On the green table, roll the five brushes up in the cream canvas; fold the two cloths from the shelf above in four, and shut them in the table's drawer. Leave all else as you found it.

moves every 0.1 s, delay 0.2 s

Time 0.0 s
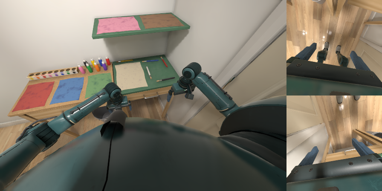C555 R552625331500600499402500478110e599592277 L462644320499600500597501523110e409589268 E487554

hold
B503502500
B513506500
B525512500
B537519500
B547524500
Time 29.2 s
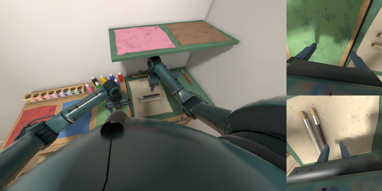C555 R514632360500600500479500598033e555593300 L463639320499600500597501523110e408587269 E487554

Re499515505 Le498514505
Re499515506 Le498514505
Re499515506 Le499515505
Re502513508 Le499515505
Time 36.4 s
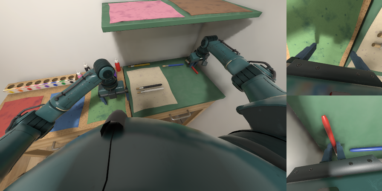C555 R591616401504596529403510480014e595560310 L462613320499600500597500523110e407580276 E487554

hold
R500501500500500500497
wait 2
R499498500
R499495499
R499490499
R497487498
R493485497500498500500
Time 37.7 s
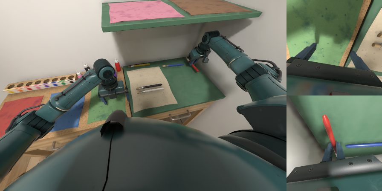C555 R587609399503595530403510477013e598558308 L462613320499600500597500523110e407580276 E487554

R461498485500485500500
R458500483499484500500e503501497
R457500483499483500500
R457499483500483500500
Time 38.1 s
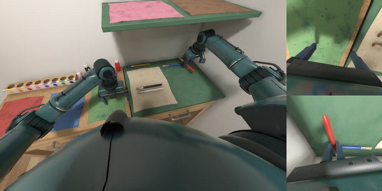C555 R574607393498595530409511461013e600560306 L462613320499600500597500523110e407580276 E487554

R457500483500484501500
R459500482500484501500
R461500481499484500500
R466500478499483500500
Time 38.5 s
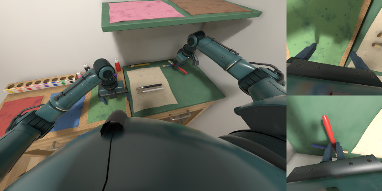C555 R554607385490595528422510438013e599561306 L462613320499600500597500523110e407580276 E487554

R471500476500483500500
R477500474500483500500
R480499473500484500500
R482500471500484500500
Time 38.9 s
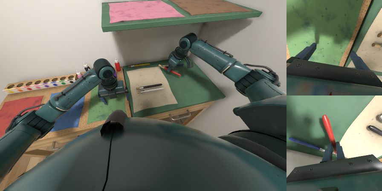C555 R540607376484595525440511421013e599563305 L463613320499600500597500523110e407580276 E487554

R482500471499483500500
R481500471499483500500
R482499471500483500500
R482500470500483500500
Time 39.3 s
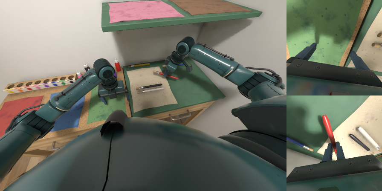C555 R533607365479596521458510410013e600563304 L463613320500600500597500523110e407580276 E487554

R482499471499483500500
R482499471499483500500
R482499471500483500500
R482500471500483500500e500499501
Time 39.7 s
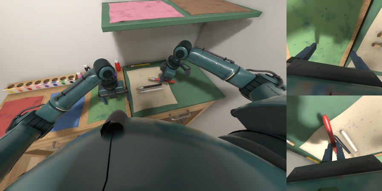C555 R526606353475596515482510402013e601564303 L462613320499600500597500523110e407580276 E487554

R483501472500484500500
R485502476500486500500
R487505480499489500500
R491509487499493500500
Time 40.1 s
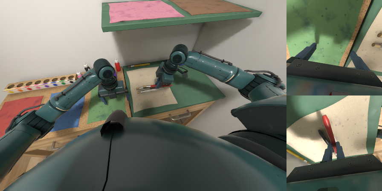C555 R517606339472596508509511401013e600565303 L463613320499600500597500523110e407580276 E487554

R493513492500496501500
R496514496500498501500
R498513498
R499511500
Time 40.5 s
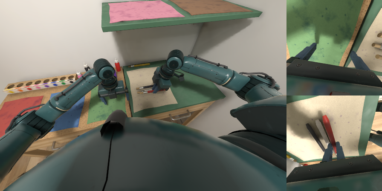C555 R514610334471596505518510402013e599566303 L463613320499600500597500523110e407580276 E487554

R499509500
R500506500
R500504500
hold
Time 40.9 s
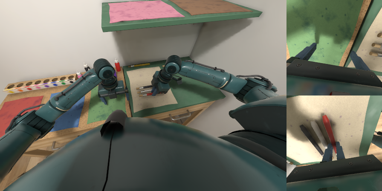C555 R513615334471595504518510402013e599569302 L462613320499600500597500523110e407580276 E487554

R500502500
hold
hold
L500500500
hold
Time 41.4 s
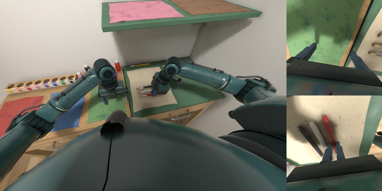C555 R513616334470595504518510402013e599569302 L463613320499600500597500523110e407580276 E487554

R500501501500500499506
hold
R500500500
hold
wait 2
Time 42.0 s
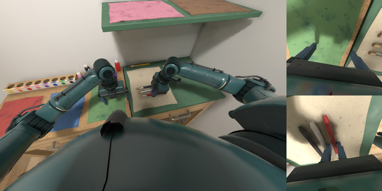C555 R513616334471596504519510402019e598569302 L463613320499600500597500523110e407580276 E487554

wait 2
R501496500
R501492500500500500503
R502488500
R502487500500500499514
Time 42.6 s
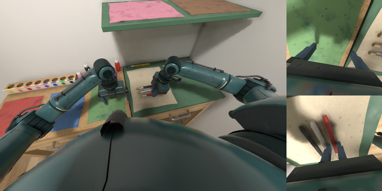C555 R513614334471596504518510402020e599568302 L462613320499600500597500523110e407580276 E487554

R501490502500500497500
R500494504499500495517
R500498506499499493500
R499500507499499493521
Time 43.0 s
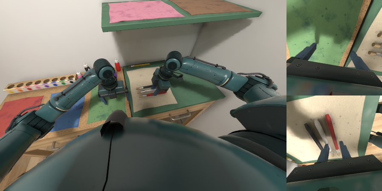C555 R514610334474596504519510402038e598567304 L462613320499600500597500523110e407580276 E487554

R499501507499500493500
R499501507499500492522
R499501507499500492500
R499500508499500492521
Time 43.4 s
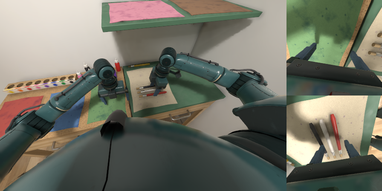C555 R514610337484599503520506402068e593566308 L462613320499600500597501523110e407580276 E487554

R500500508499500493500
R499500507499499493511
R500501505499499494500
R500501503500500496500
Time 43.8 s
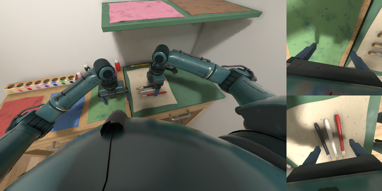C555 R514610340495600501521502402098e586565312 L463613320499600500597501523110e407580276 E487554

R500505501
R500508500
R500511500
R500512500
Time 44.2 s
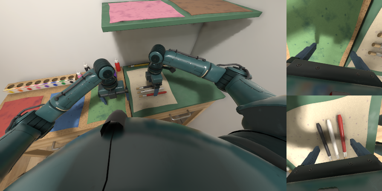C555 R513611341500600500521500402099e583565314 L463613320499600500597500523110e407580276 E487554

R500511500
R500508500
hold
hold
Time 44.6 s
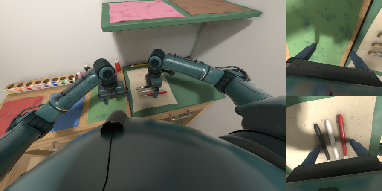C555 R513616341500600500521500402099e583567313 L463613320499600500597500523110e407580276 E487554

hold
R500500500500500500497
R500500500500500500496
hold
R500499500500500500497
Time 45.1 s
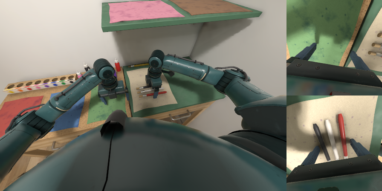C555 R513617341500600500521500402096e583567313 L462613320499600500597500523110e407580276 E487554

hold
hold
R500500500500500500497
hold
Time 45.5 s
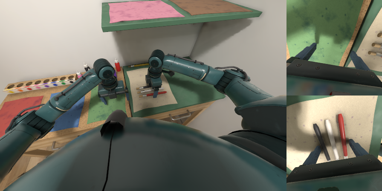C555 R513616341500600500521500402092e583567313 L462613320499600500597500523110e407580276 E487554

R500501500500500500497
hold
R500500500500500500497
hold
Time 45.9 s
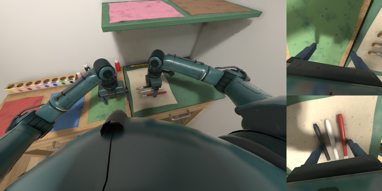C555 R513616341500600500521500402086e583567313 L462613320499600500597500523110e407580276 E487554

R500500500500500500497
R500500500
R500500500500500500497
hold
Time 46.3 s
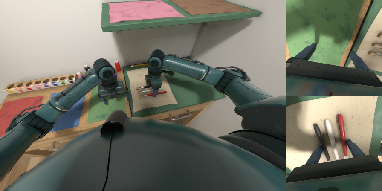C555 R513616341500600500521500402080e583567313 L462613320499600500597500523110e407580276 E487554

R500500500500500500497
hold
R500500500500500500497
hold
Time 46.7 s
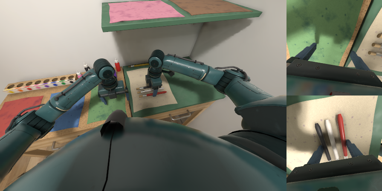C555 R513616341500600500521500402074e583567313 L462613320499600500597500523110e407580276 E487554

R500500500500500500497
hold
R500500500500500500497
hold
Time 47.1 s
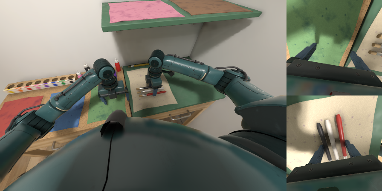C555 R513616341500600500521500402068e583567313 L462613320499600500597500523110e407580276 E487554

R500500500500500500497
hold
R500500500500500500497
hold
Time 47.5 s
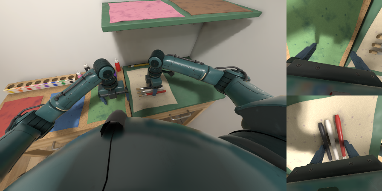C555 R513616341500600500521500402062e583567313 L462613320499600500597500523110e407580276 E487554

R500500500500500500497
hold
R500500500500500500497
hold
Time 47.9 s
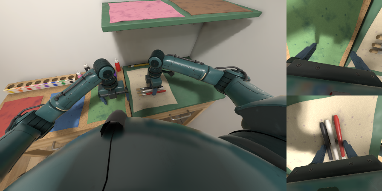C555 R513616341500600500521500402056e583567313 L462613320499600500597500523110e407580276 E487554

R500500500500500500497
hold
R500500500500500500497
hold
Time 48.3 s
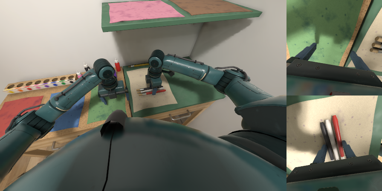C555 R513616341500600500521500402050e583567313 L462613320499600500597500523110e407580276 E487554

R500500500500500500497
hold
R500500500500500500497
hold
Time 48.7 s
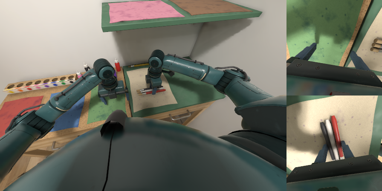C555 R513616341500600500521500402044e583567313 L462613320499600500597500523110e407580276 E487554

hold
R500500500500500500509
hold
hold
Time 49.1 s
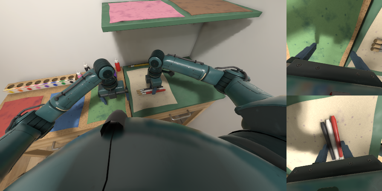C555 R513616341500600500521500402045e583567313 L462613320499600500597500523110e407580276 E487554

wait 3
R500498500
R500496500
R500492500
R500489500
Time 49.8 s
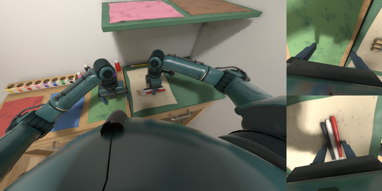C555 R513616341500600500521500402051e583567313 L462613320499600500597500523110e407580276 E487554

R502488503
R505488508501500500497
R511490515502501500496
R516493521502501501500
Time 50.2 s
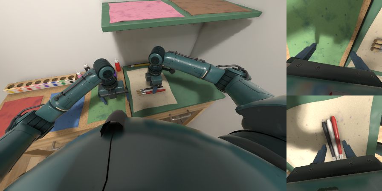C555 R514612342500600501521501402051e584565314 L463613320499600500597500523110e407580276 E487554

R520497528503501501500
R524499533504501501497
R526499536505501500500
R527499537505501500497
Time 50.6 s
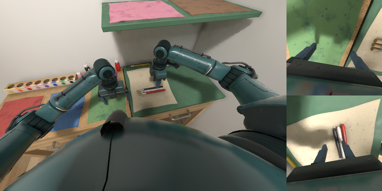C555 R521609352499600504520505402044e587562313 L462613320499600500597500523110e407580276 E487554

R526500536505501501500
R526500536504502501497
R526500536504502501500
R526500536505502501500
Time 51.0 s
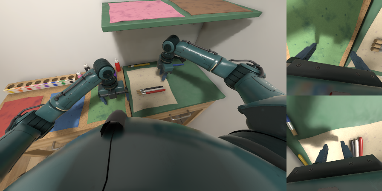C555 R531609366498599510519510402041e590560312 L463613320500600500597500523110e407580276 E487554

R526500536505501500500
R526499536505501500497
R525500536505501501496
R526500535505502501497
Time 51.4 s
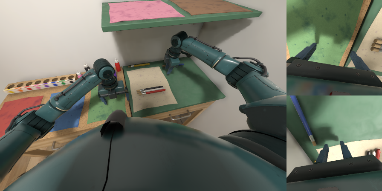C555 R542609381497599516516516403038e590559313 L462613320499600500597500523110e407580276 E487554

R524499532505502500500
R519499527504501500500
R514500520503501500500
R509500513
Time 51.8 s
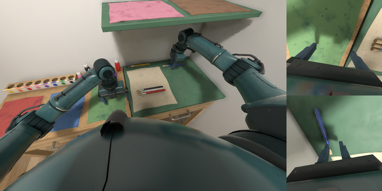C555 R554609397497597523514523404032e585557316 L462613320499600500597501523110e407580276 E487554

R504500506501500500500
R501500502
hold
hold
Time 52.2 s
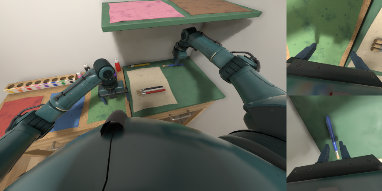C555 R557609402496597525513525404032e584556317 L462613320499600500597500523110e407580276 E487554

R500503501499500500497
R501506503498500500496
R500509505497500499500
R501511505496500499497
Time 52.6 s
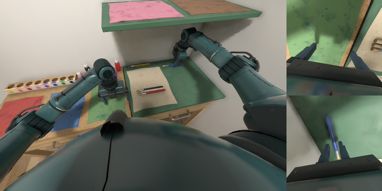C555 R557610402496597524513524404028e583556317 L462613320499600500597500523110e407580276 E487554

R500511504497500499500
R500509503
R500506502499500500500
R501505501
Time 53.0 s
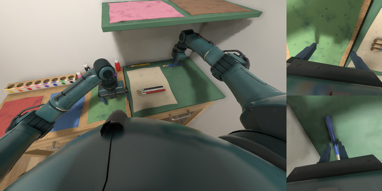C555 R557614404497598520513520403025e576556320 L463613320499600500597500523110e407580276 E487554

R500504501
R499503501
hold
R500501500
